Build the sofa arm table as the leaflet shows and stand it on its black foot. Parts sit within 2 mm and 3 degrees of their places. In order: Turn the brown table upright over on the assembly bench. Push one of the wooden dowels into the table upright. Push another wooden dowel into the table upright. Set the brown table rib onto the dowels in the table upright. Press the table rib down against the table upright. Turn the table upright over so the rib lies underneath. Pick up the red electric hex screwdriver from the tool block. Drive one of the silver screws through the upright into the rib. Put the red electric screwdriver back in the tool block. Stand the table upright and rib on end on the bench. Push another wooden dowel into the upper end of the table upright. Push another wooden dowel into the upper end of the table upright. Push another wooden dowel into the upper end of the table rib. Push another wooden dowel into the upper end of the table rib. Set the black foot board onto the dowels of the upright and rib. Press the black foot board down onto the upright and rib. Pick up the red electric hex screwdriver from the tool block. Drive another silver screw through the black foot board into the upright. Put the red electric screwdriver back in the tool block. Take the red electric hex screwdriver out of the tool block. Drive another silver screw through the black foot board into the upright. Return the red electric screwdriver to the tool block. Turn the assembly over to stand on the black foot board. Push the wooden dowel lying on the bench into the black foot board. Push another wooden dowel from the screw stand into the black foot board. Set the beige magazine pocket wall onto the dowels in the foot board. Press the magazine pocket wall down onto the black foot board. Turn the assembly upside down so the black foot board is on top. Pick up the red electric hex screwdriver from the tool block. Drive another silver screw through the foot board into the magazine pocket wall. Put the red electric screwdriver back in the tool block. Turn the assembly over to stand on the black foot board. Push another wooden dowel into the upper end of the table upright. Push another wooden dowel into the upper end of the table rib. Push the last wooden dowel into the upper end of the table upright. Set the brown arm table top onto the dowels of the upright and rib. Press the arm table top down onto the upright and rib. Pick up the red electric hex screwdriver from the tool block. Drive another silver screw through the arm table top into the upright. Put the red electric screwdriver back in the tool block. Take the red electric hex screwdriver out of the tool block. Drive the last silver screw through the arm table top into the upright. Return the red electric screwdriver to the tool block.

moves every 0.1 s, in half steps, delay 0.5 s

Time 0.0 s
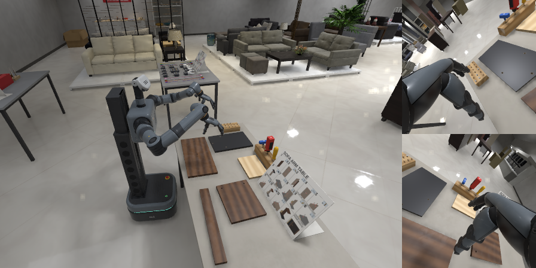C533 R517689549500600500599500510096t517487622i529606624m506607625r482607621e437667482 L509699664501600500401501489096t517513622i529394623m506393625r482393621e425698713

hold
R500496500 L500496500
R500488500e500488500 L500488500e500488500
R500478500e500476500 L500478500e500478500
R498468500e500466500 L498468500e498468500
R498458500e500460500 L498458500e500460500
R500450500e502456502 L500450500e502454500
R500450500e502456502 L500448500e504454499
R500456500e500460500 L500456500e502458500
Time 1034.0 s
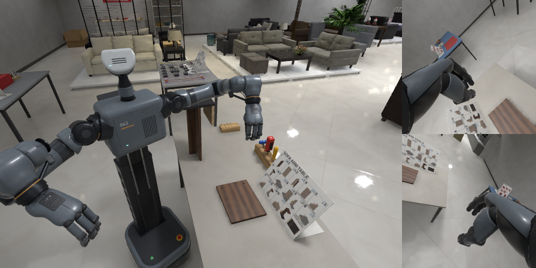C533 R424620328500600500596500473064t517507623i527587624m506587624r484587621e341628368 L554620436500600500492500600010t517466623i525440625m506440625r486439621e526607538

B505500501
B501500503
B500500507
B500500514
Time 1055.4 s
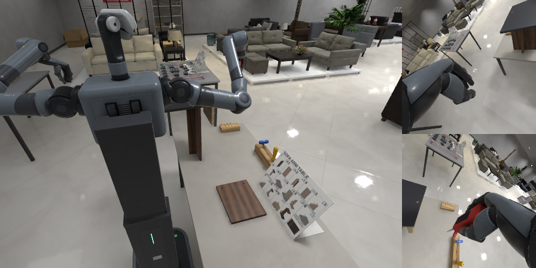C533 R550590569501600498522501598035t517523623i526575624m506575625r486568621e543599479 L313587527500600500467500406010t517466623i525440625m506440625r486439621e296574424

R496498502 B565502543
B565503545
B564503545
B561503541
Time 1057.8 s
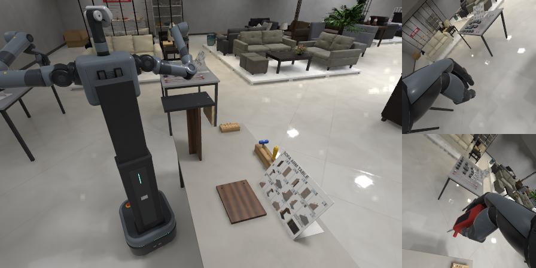C533 R462590693502600499499501600035t516523623i526575624m506575625r486568621e477600602 L240587599500600500489500401010t517466623i525440625m506440625r486439621e248574493

Rt508545479 B556498461
B548498467
B540499472
R499494491 B533499477
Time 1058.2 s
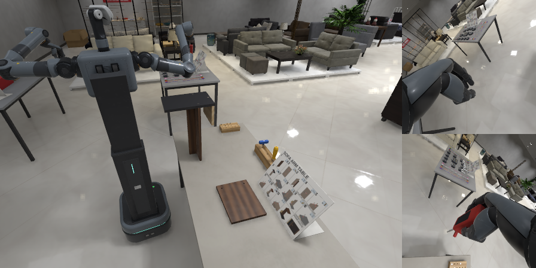C533 R473590705501600498514501599035t516523623i526575624m506575625r486568621e474600613 L239587644500600500475500403010t517466623i525440625m506440625r486439621e232574539

R497494495 B523499484
R496494495 L496498491 B513499491
hold
hold
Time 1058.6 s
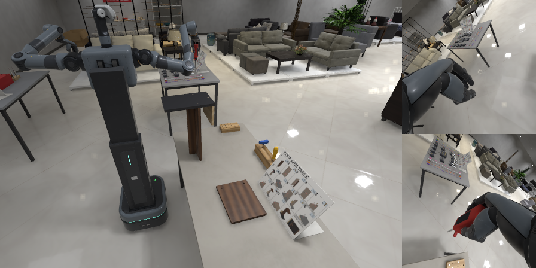C533 R483590714501600498526502596035t516523623i526575624m506575625r486568621e473600622 L244587683500600500463500407010t517466623i525440625m506440625r486439621e224574578

hold
hold
hold
hold
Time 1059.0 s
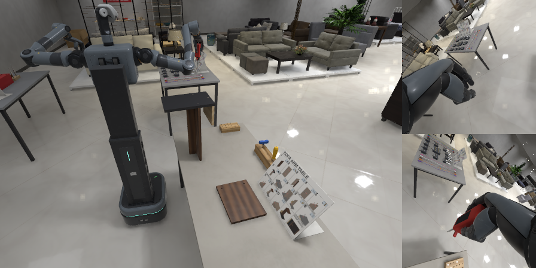C533 R488591719501600498532502595035t517523623i526575624m506575625r486568621e473599627 L247588700500600499458500409010t517466623i525440625m506440625r486439621e221574596

B500500500 E495500
E474501
E442502
E410504
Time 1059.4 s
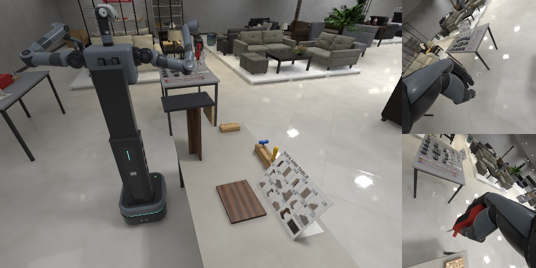C533 R487590717501600498531501595035t517523623i526575624m506575625r486568621e473599627 L247587697500600500458500409010t517466623i525440625m506440625r486439621e221574596

E391504
E389505
E406504
E437503
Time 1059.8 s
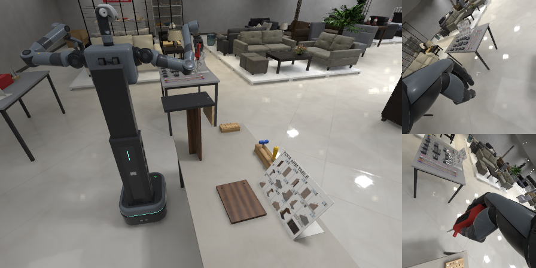C533 R487590718501600498531502595035t517523623i526575624m506575625r486568621e473599627 L247587698500600500458500409010t517466623i525440625m506440625r486439621e221574596

hold
hold
hold
hold
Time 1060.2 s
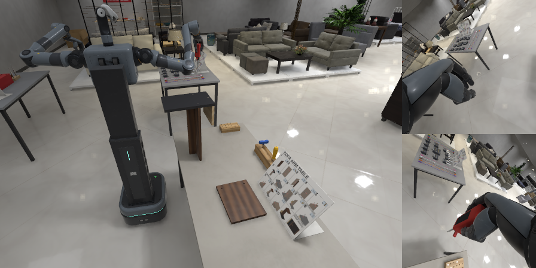C533 R487590717501600498531501595035t517523623i526575624m506575625r486568621e473599627 L247587698500600500458500409010t517466623i525440625m506440625r486439621e221574596

Rt508545479
hold
R501498498
R514520495500512500500
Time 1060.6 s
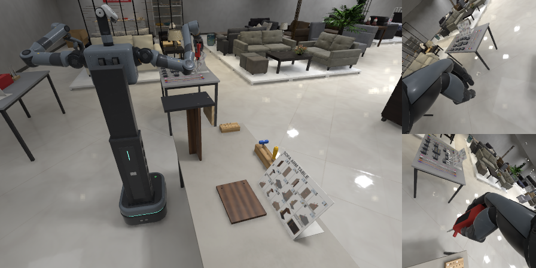C533 R487590717501600498531501595035t517523623i526575624m506575625r486568621e473599627 L247587698500600500458500409010t517466623i525440625m506440625r486439621e221574596

R529546493500528500500
R537562493500536500500
R539566492500538500500
R539564492500538500500
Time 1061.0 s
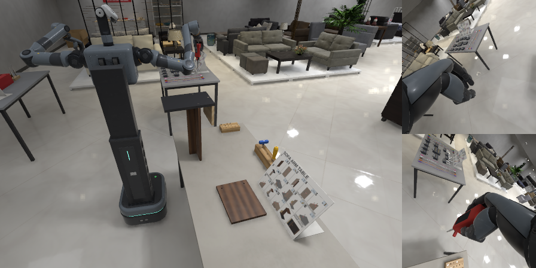C533 R488590717501600498531502595035t518523623i526575624m506575625r486568621e473599627 L247587698500600500458500409010t517466623i525440625m506440625r486439621e221574596

R539564494499536498500
R537562493499536498500
R536562491500536500500
R537564491500538500500e494512492
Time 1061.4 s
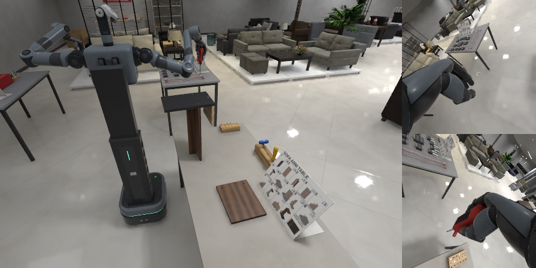C533 R495603716500600498554502584035t518523623i526575624m506575625r486568621e471605622 L247587698500600500458500409010t517466623i525440625m506440625r486439621e221574596

R539564494499538498500
R539564494499536498500
R537564493500536500500
R537562493500536500500
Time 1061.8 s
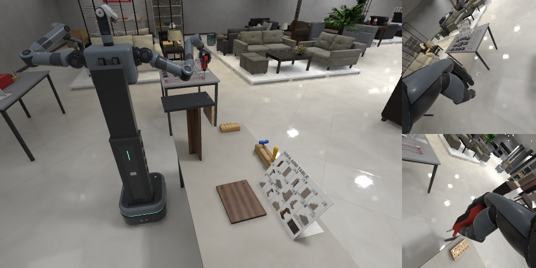C533 R504617715499600498575502566035t518523623i526575624m506575625r486568621e469609620 L247587698500600500458500409010t517466623i525440625m506440625r486439621e221574596

R537562493501536498500
R537562493501536498500
R537562491500536500500
R537562491500536500500
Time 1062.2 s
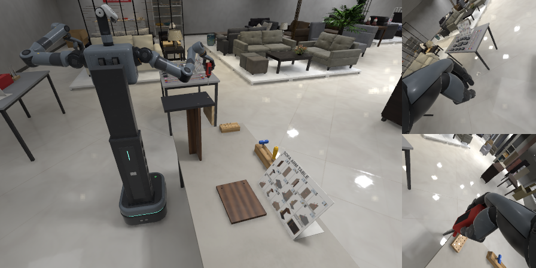C533 R512630714499600498589502546035t518523623i526575624m506575625r486568621e468611620 L247587698500600500458500409010t517466623i525440625m506440625r486439621e221574596

R537564493501538498500e491506533
R537564493499538498500
R538562489498536499500
R538568483500536500500
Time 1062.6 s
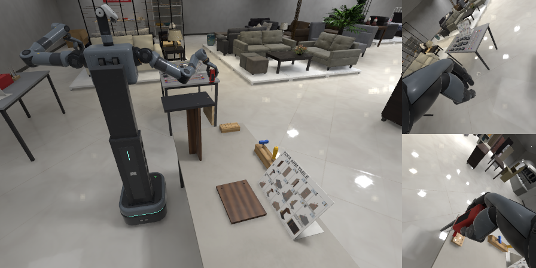C533 R521646712498600498599502516035t518523623i526575624m506575625r486568621e465616626 L247587698500600500458500409010t517466623i525440625m506440625r486439621e221574596

R538574475501536498500
R533578461501530498500
R528580447501524498500
R522574433500518500500
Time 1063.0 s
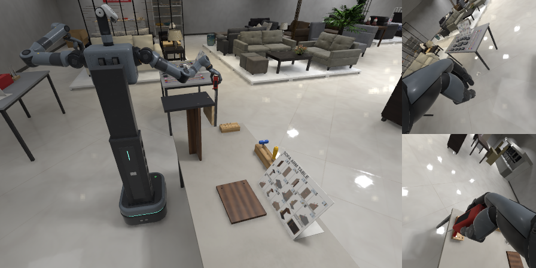C533 R530661711498600498599502488035t518523623i526575624m506575625r486568621e463617634 L247587698500600500458500409010t517466623i525440625m506440625r486439621e221574596

R516568424500510500500
R510566416501504498500
R508562415
R504560431
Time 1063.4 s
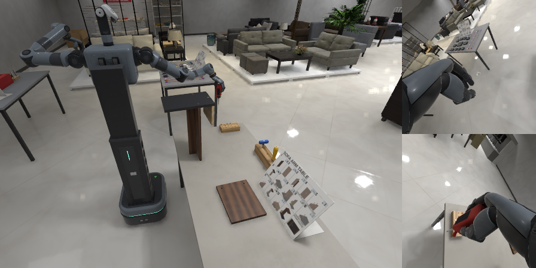C533 R537676705498600499594502467035t518523623i526575624m506575625r486568621e460618641 L247587698500600500458500409010t517466623i525440625m506440625r486439621e221574596

R502556453
R500536477
R500512494
hold
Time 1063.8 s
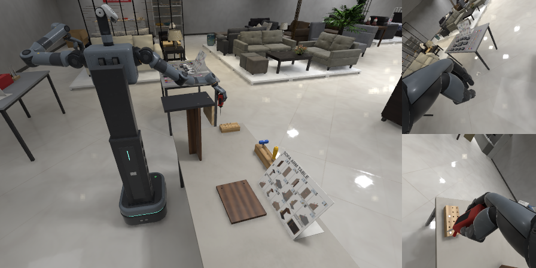C533 R541692688498600499592501460035t518523623i526575624m506575625r486568621e458623635 L247587698500600500458500409010t517466623i525440625m506440625r486439621e221574596

hold
R504504501
R510512503498500501500
R507512504
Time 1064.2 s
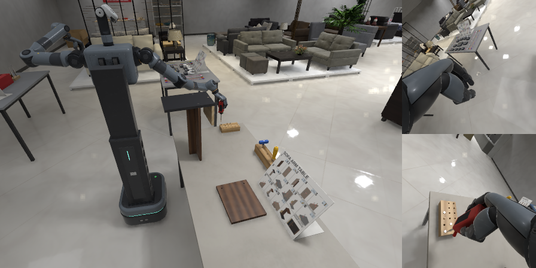C533 R542703679498600499592501460035t518523623i526575624m506575625r486568621e457626630 L247587698500600500458500409010t517466623i525440625m506440625r486439621e221574596

R503510503
hold
hold
hold
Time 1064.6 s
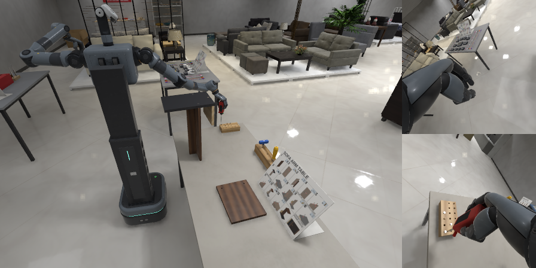C533 R542704679498600499592501460035t518523623i526575624m506575625r486568621e456626631 L247587698500600500458500409010t517466623i525440625m506440625r486439621e221574596

hold
hold
Rt506545479
R499500502
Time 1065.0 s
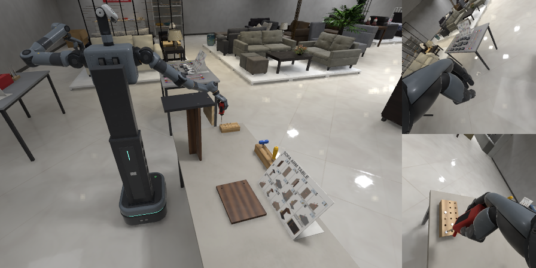C533 R543706680497600498592502460035t518523623i526575624m506575625r486568621e456625636 L247587698500600500458500409010t517466623i525440625m506440625r486439621e221574596

hold
hold
hold
R501502498
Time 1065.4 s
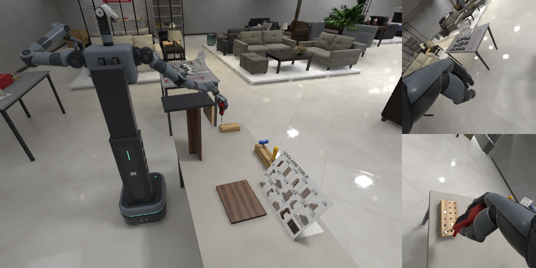C533 R543706680497600498592501460035t518523623i526575624m506575625r486568621e456625636 L247587698500600500458500409010t517466623i525440625m506440625r486439621e221574596

R502508499
R502510501
R500508500
R498506499
R499508498
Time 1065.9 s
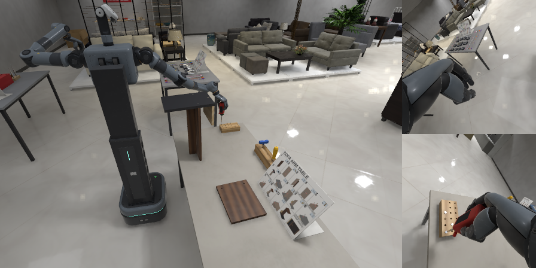C533 R543706680497600498592501460035t517523623i526575624m506575625r486568621e456625637 L247587698500600500458500409010t517466623i525440625m506440625r486439621e221574596

hold
hold
hold
R500494500
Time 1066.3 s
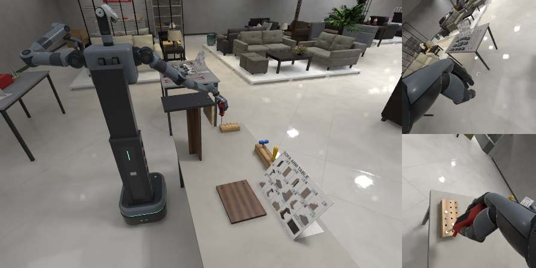C533 R544709680497600498592502460035t517523623i526575624m506575625r486568621e455624641 L247587698500600500458500409010t517466623i525440625m506440625r486439621e221574596

R501486498
R502478501
R500474500
R500472500
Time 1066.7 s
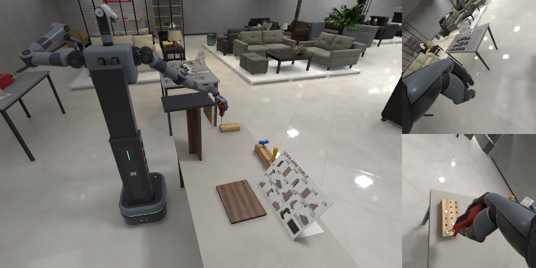C533 R544709680498600498592501460035t517523623i526575624m506575625r486568621e454624642 L247587698500600500458500409010t517466623i525440625m506440625r486439621e221574596

R500476500
R500484500e508498484
Re507498489
hold
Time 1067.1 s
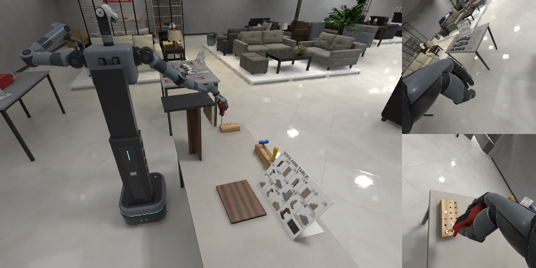C533 R544706680497600498592502460035t517523623i526575624m506575625r486568621e456625637 L247587698500600500458500409010t517466623i525440625m506440625r486439621e221574596

hold
R498484499
R498470499
R500464500
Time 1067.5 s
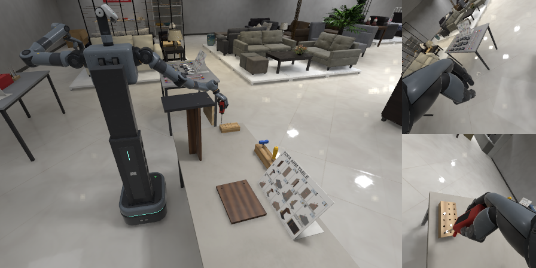C533 R544703680498600498592501460035t517523623i526575624m506575625r486568621e457624633 L247587698500600500458500409010t517466623i525440625m506440625r486439621e221574596

R500466500
R500466500
R497464503500498500500
R490456522500490500500
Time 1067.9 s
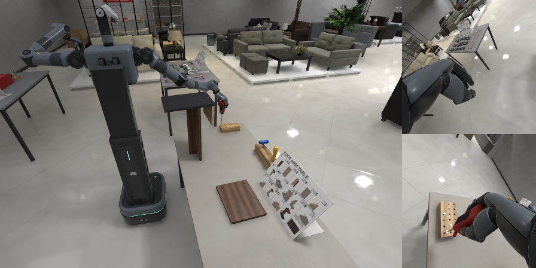C533 R544702680497600498592501460035t517523623i526575624m506575625r486568621e458624632 L247587698500600500458500409010t517466623i525440625m506440625r486439621e221574596

R479446540500482500500
R473442549500478500500
R470440550500476500500
R471442548500476500500e511486489
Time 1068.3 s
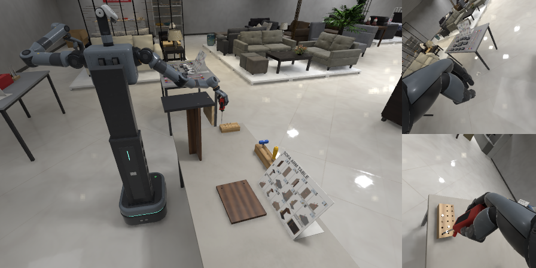C533 R544694680498600498592501460035t517523623i526575624m506575625r486568621e460623627 L247587698500600500458500409010t517466623i525440625m506440625r486439621e221574596

R471442546500476500500e511484489
R467442545500474500500e510486492
R466442543499474502500
R464440542501474502500
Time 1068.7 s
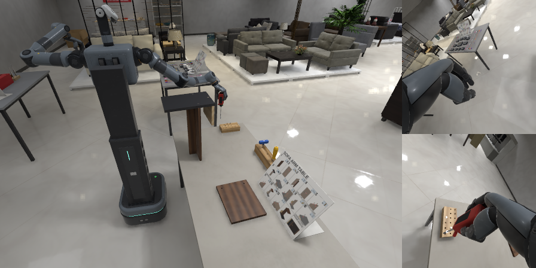C533 R540684687498600498596501471035t517523623i526575624m506575625r486568621e461622624 L247587698500600500458500409010t517466623i525440625m506440625r486439621e221574596

R461438539502474501500
R454432540500470500500
R448426542500466500500
R441424542500466500500e514480495
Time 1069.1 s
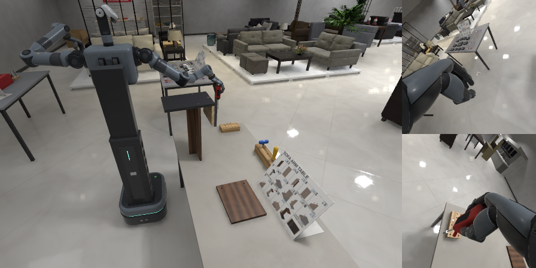C533 R533672698499600497599501490035t517523623i526575624m506575625r486568621e463620622 L247587698500600500458500409010t517466623i525440625m506440625r486439621e221574596

R435422541500464500500e513478497
R433420536500462500500e511480499
R432422532499462502500e510480501
R430424529499462502500e511480505
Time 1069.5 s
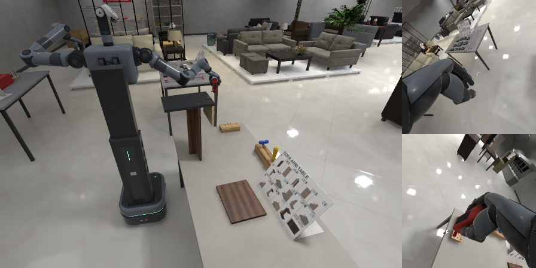C533 R524659707499600497599501511035t517523623i526575624m506575625r486568621e465617621 L247587698500600500458500409010t517466623i525440625m506440625r486439621e221574596

R430424529502462501500e510482509
R427424526502462501500e509482513
R427422526499464502500e509478519
R427422526499462502500
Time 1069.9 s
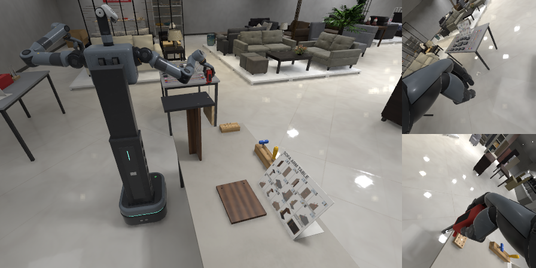C533 R508640716501600497591500542035t517523623i526575624m506575625r486568621e468612620 L247587698500600500458500409010t517466623i525440625m506440625r486439621e221574596

R427422526500462500500
R427424526500462500500
R427424526501462502500
R427424526501464502500
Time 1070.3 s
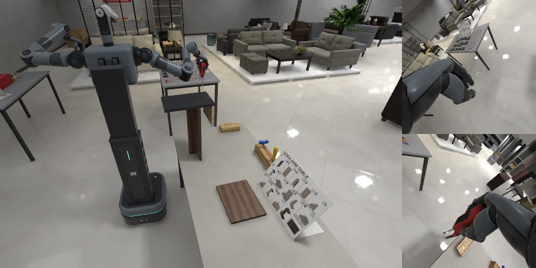C533 R494626721502600497578500563035t517523623i526575624m506575625r486568621e469609621 L247587698500600500458500409010t517466623i525440625m506440625r486439621e221574596

R427422526500464500500
R427424526500462500500
R425424526501462502500e504448538
R427422524501462502500e502442538
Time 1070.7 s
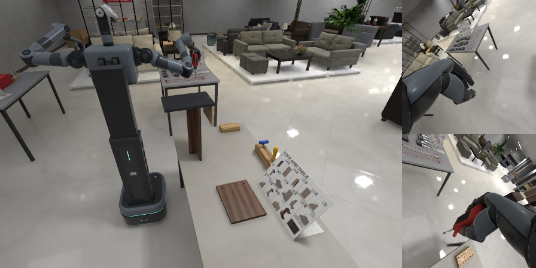C533 R478610727503600497556501583035t517523623i526575624m506575625r486568621e471604627 L247587698500600500458500409010t517466623i525440625m506440625r486439621e221574596

R432428521500466500500e498446539
R459454514502480501500
R486482505
hold
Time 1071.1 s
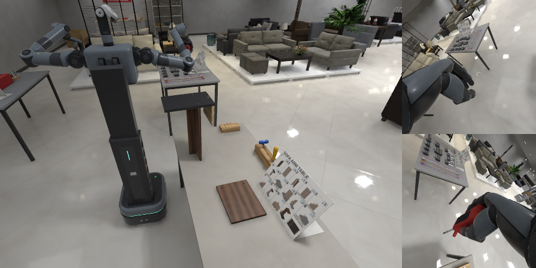C533 R462594732504600497530501595035t517523623i526575624m506575625r486568621e472596637 L247587698500600500458500409010t517466623i525440625m506440625r486439621e221574596

hold
hold
hold
hold
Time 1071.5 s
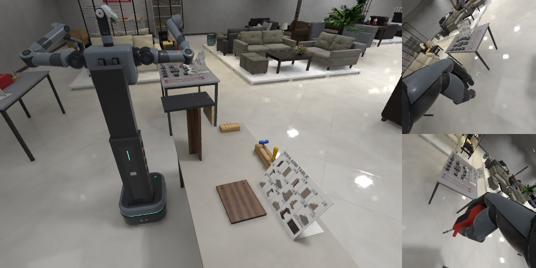C533 R448581737504600498507501600035t517523623i526575624m506575625r486568621e472585644 L247587698500600500458500409010t517466623i525440625m506440625r486439621e221574596

hold
R499496498t505544479m500479492
hold
hold
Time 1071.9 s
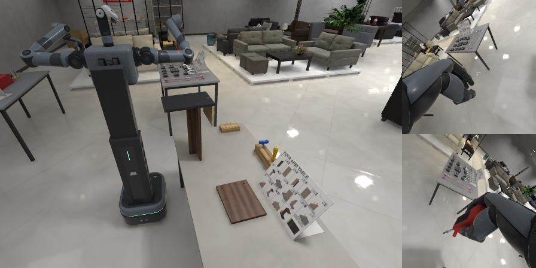C533 R449581737503600499507501600035t517523623i526575624m506575625r486568621e472585644 L247587698500600500458500409010t517466623i525440625m506440625r486439621e221574596

hold
B498500502
B491500506
R499496498500498500500 B481500513
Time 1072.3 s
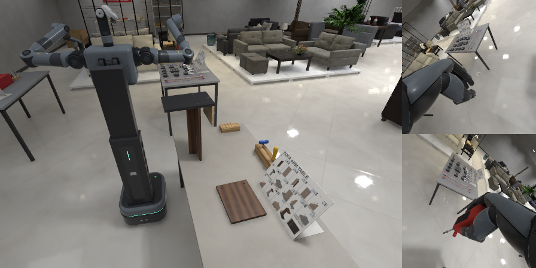C533 R448581737503600499507501600035t517523623i526575624m506575625r486568621e472585644 L247587698500600500458500409010t517466623i525440625m506440625r486439621e221574596

B471499520
R499490483t508545479 L499494483 B461499527
B453499531
L501496485 B447498535
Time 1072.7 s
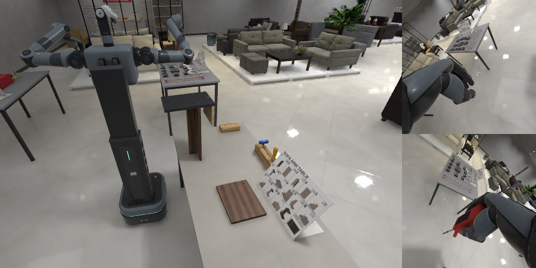C533 R449581737503600499507501600035t516523623i526575624m506575625r486568621e472585644 L247587698500600500458500409010t517466623i525440625m506440625r486439621e221574595

B441498540
R500500500 B437497542
B435497542
L502498496 B432497544
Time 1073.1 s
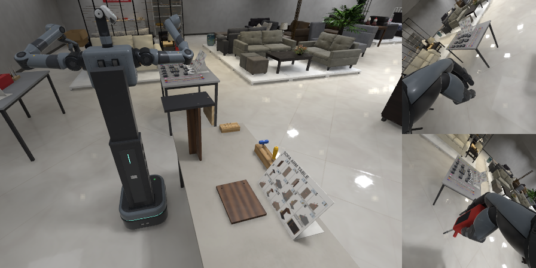C533 R442581732503600498501502600035t516523623i526575624m506575625r486568621e471585639 L243588681500600499464499407010t517466623i525440625m506440625r486439621e224574576

B432497543
B435497543
B440498540
B444498535
